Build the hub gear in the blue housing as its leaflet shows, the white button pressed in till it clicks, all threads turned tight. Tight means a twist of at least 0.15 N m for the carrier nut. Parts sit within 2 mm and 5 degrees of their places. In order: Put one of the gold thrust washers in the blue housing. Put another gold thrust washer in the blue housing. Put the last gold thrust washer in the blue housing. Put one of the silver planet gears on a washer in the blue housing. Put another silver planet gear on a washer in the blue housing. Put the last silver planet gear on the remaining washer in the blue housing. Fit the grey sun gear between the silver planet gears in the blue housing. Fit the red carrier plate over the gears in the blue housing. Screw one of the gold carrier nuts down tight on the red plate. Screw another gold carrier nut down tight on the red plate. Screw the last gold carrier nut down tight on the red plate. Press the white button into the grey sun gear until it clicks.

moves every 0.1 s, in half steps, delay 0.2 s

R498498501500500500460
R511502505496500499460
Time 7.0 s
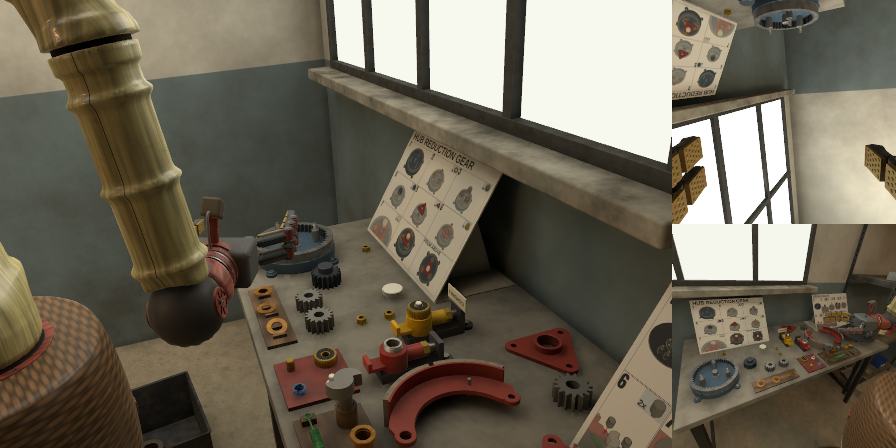C523 R460583448507507599400496508132e428477388

R534508511490500498460
R567518521481498495500
R595528532472498495460
R613534543467496494460
R619538552461496492460
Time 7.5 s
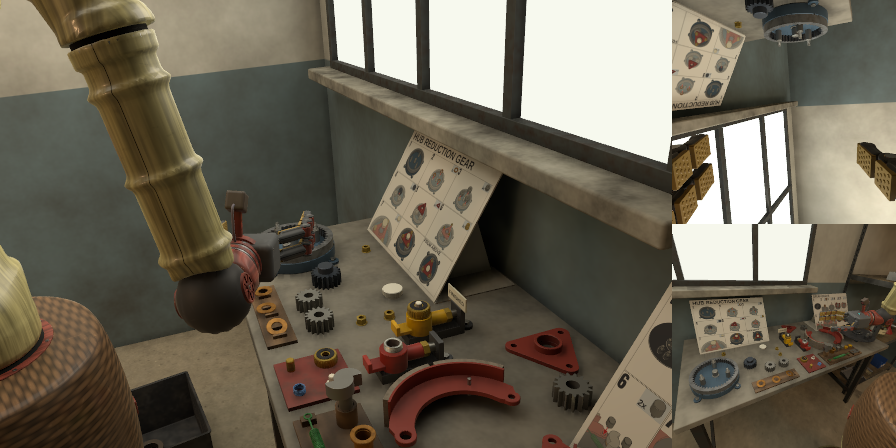C523 R472586452506518598400499506114e431477393

R614540565455496491460
R602542579449494489460
R572542592443490490466
R539540600437488488500
R489530594435486490500
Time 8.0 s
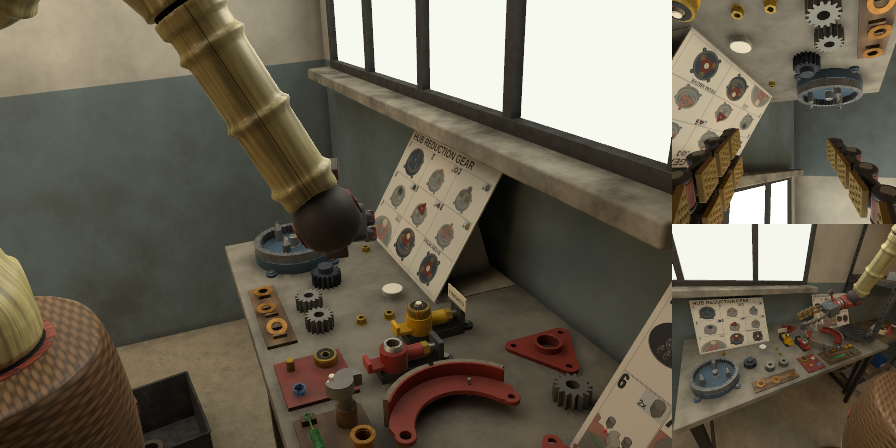C523 R499597470501554584400506498068e436476409

R441520580435482490500
R399504549438482493500
R373492522444482494500
R365484495451484496500
R369482480459486500500
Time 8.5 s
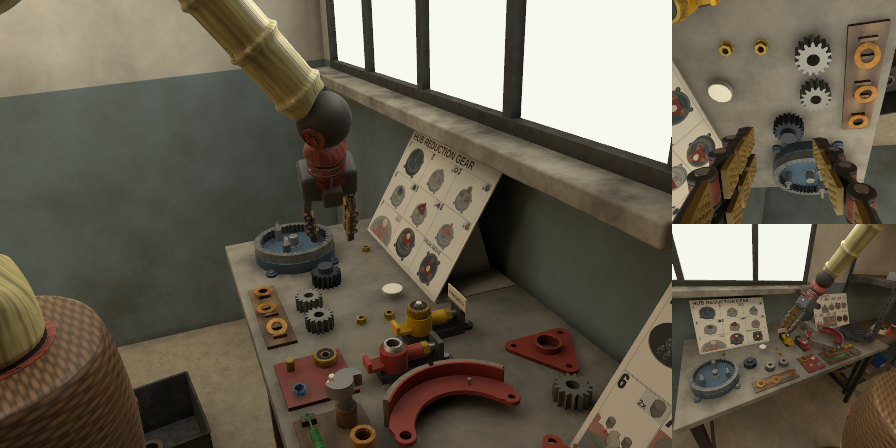C523 R484602487496589545402506479053e419465428

R393486473468490502500
R424494475479492503500
R455502483489494503500
hold
hold
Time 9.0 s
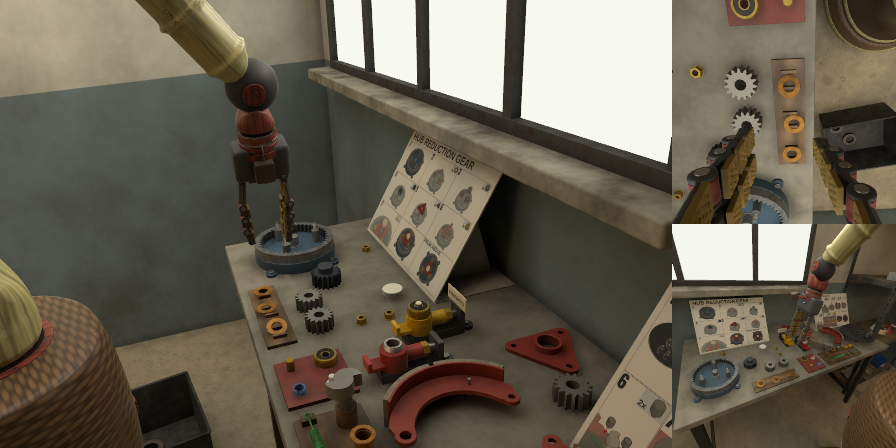C523 R461600483495597522404502471053e403457429

R499496496500500502500
hold
hold
hold
hold
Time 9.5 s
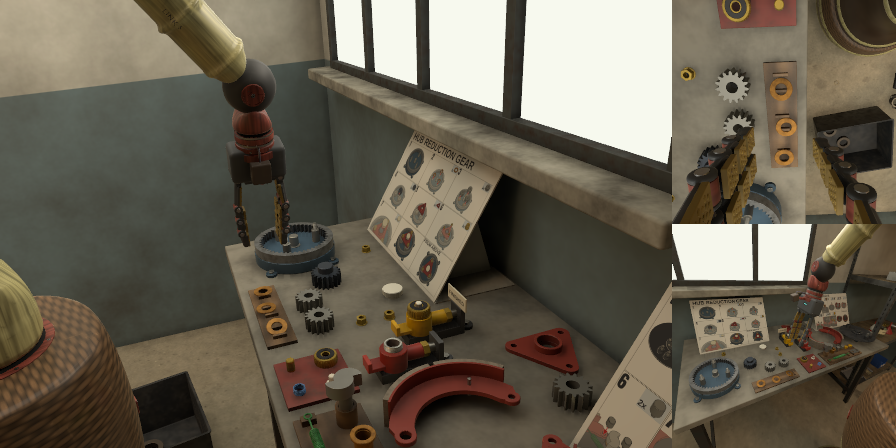C523 R460600483493598521405500470053e403457429

R499496498
hold
hold
R499496498
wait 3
R499504498e507510504
R499518498e507522504
R499532496e507536506
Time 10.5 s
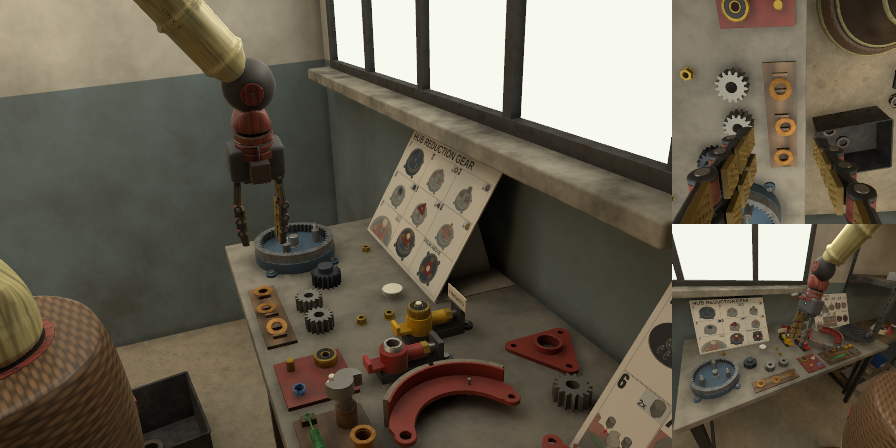C523 R460600483493598521405500470053e403457429

R500544498e511544507
R500548498e511546507
R499546498e509546506
R499540498e505544503
R499536498e503542503
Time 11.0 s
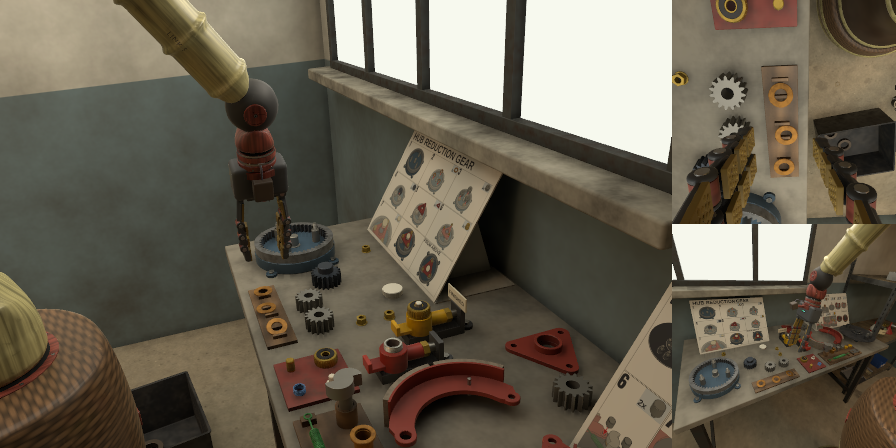C523 R460610483493598521405500470053e404467430

R499534498e503542503
R499536498e505542503
R499536498e505542503
R499536498e505542503
R499536498e505542503
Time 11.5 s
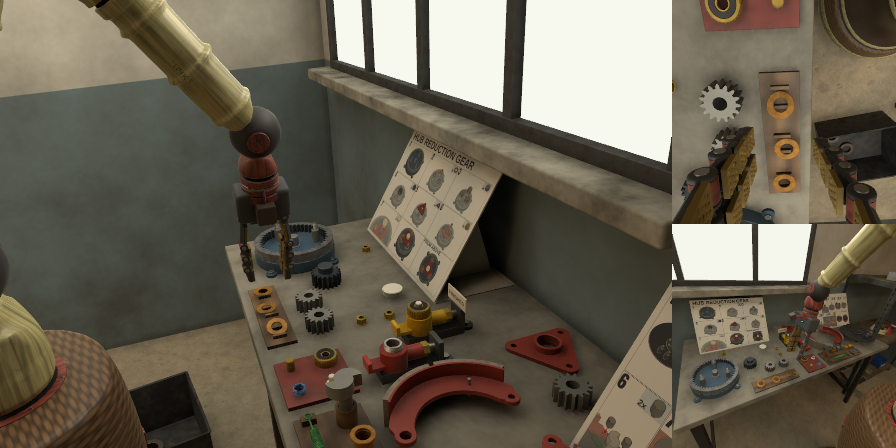C523 R460621483493598521405500470053e404477430

R499536498e505542503
R500536498e505542503
R500536498e503542503
R499536498e503542503
R499534498e503542503
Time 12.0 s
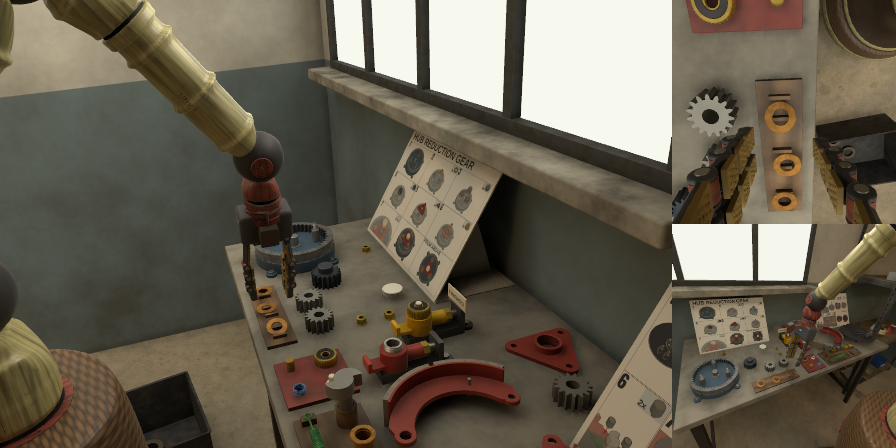C523 R460630483493598521405500470053e404487430

R499526498e498538500
R500514498e498526500
hold
hold
hold
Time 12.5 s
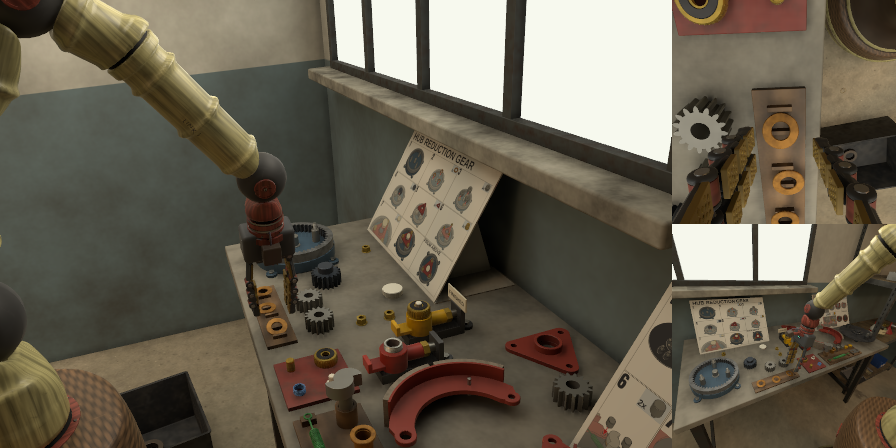C523 R460637483493597521405500470053e403494429

hold
hold
R497512503506500501500
R498528508514500503500
R500542508516500504500
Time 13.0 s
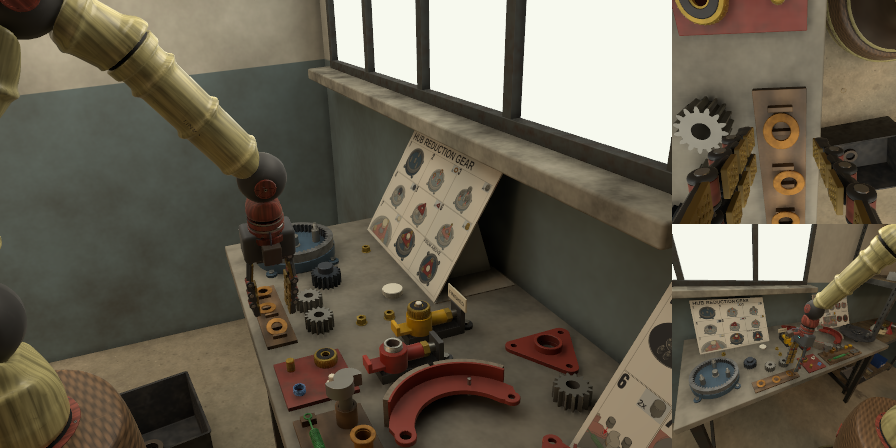C523 R460637483493597521405500470053e404494429

R500544508514500501500
R498536510
R496524507
R497510503
hold
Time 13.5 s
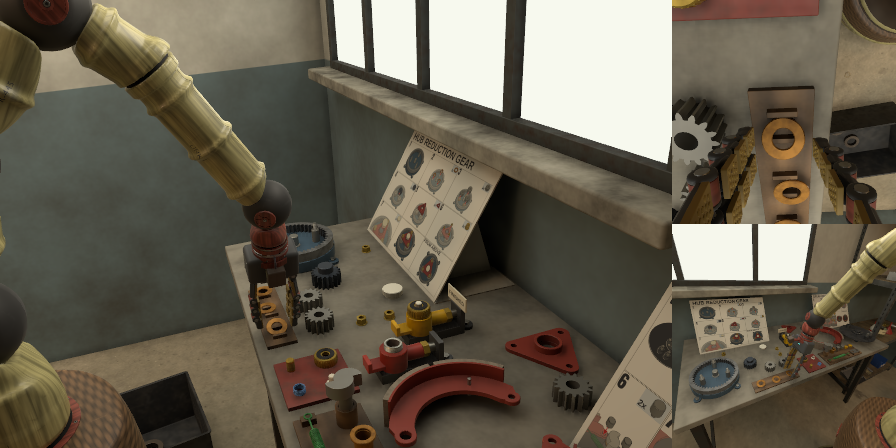C523 R460647486491595531405501470053e411499432

hold
R499496498502500500481
hold
hold
R500498498
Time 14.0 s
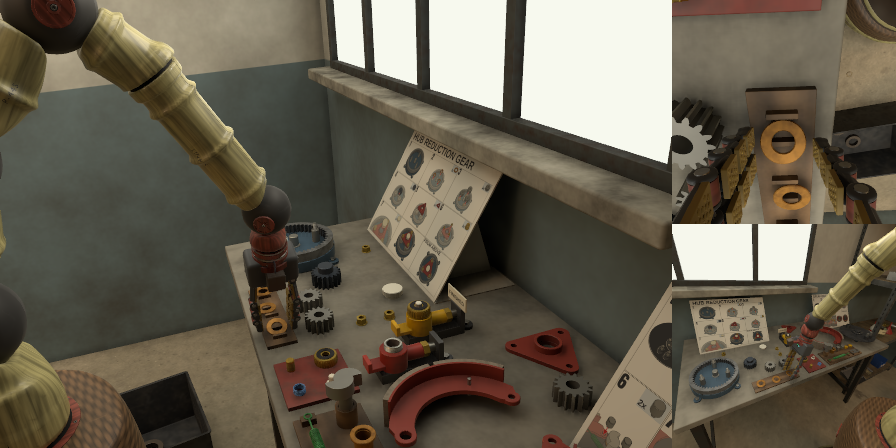C523 R460648486491595531405501470053e411499432

hold
hold
hold
hold
hold
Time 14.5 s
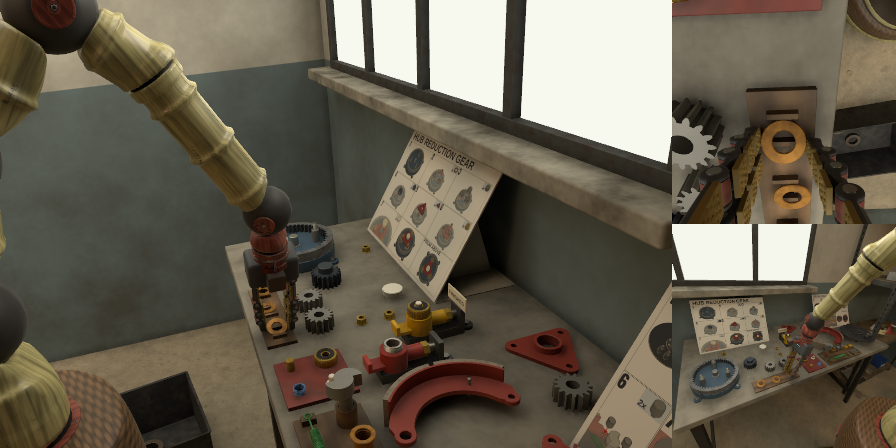C523 R460648486491595531405501470041e411500432

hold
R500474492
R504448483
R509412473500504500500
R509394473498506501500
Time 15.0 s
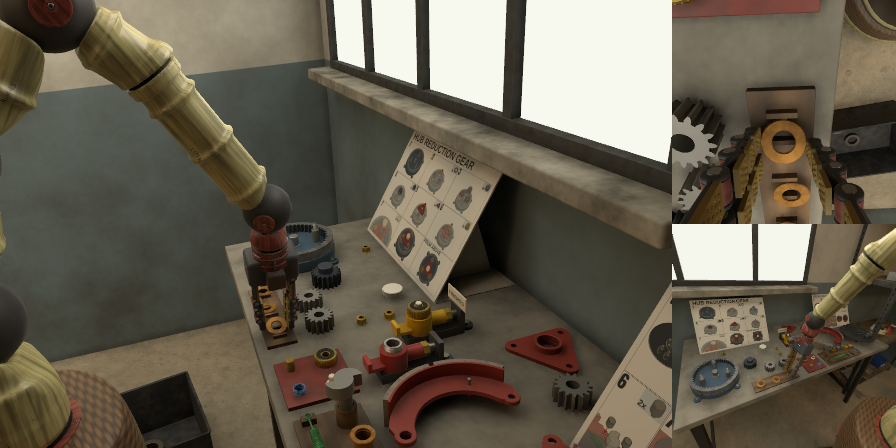C523 R460644485492595532405502470040e408497430

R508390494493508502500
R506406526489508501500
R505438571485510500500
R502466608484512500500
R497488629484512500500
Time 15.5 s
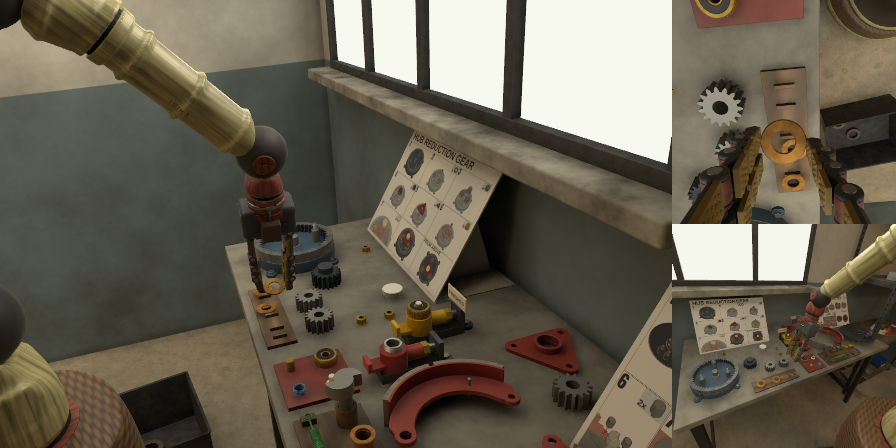C523 R462621487493596526403500477033e397491425

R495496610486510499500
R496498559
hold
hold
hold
